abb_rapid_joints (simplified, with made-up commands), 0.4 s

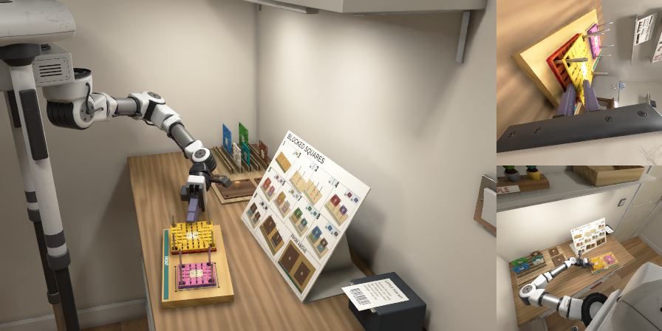R joints -37 80 113 122 48 38 -15, 447 -319 55, -56 -70 -44, -24 -37 90, 16. Torso joints 648. Base. Camera -34 -1385 702, 49 78 -38, 85 -53 0
MoveAbsJ [-36.9,79.5,113.2,122.4,47.6,38.2,-14.9], v10, fine, tool0;
g_MoveTo 15.7;
Set_torso [648.3];
Set_base [0.0,0.0,0.0];

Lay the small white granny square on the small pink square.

MoveAbsJ [-30.9,95.7,112.9,127.4,51.9,32.5,-28.0], v200, fine, tool0;
Set_base [0.1,0.0,0.0];
